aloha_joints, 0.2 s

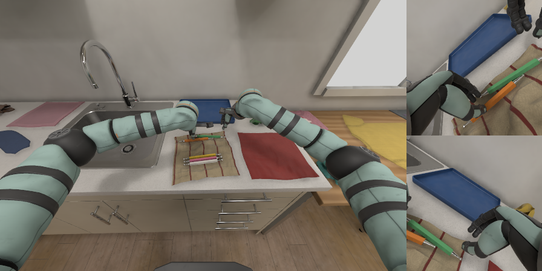R joints 73 42 -49 85 75 -82 84, 637 -92 977, 0 28 -96, 100 -2 0, 18, tips 12 24 104, 18 55 105, 4 55 105. L joints 84 36 -69 88 76 -95 111, 602 46 945, 1 -7 -100, -99 -16 0, 15, tips 13 -26 104, 18 -54 105, 3 -54 105. Torso joints 233. Base. Head 0 35. Camera 155 0 1362, 73 0 -68, 0 -100 0
[1.472, 0.630, -1.197, 1.531, 1.322, -1.659, 1.931, 0.19, 0.013, -0.026, 0.104, 0.018, -0.054, 0.105, 0.003, -0.054, 0.105, 1.279, 0.730, -0.857, 1.489, 1.318, -1.430, 1.467, 0.23, 0.012, 0.024, 0.104, 0.018, 0.055, 0.105, 0.004, 0.055, 0.105, 0.233, 0.000, 0.000, 0.000, 0.000, 0.611]

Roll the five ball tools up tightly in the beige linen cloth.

[1.463, 0.614, -1.205, 1.524, 1.305, -1.652, 1.939, 0.18, 0.013, -0.026, 0.104, 0.018, -0.053, 0.105, 0.003, -0.053, 0.105, 1.280, 0.729, -0.858, 1.489, 1.318, -1.432, 1.468, 0.23, 0.012, 0.024, 0.104, 0.018, 0.054, 0.105, 0.004, 0.054, 0.105, 0.233, 0.000, 0.000, 0.000, 0.001, 0.611]
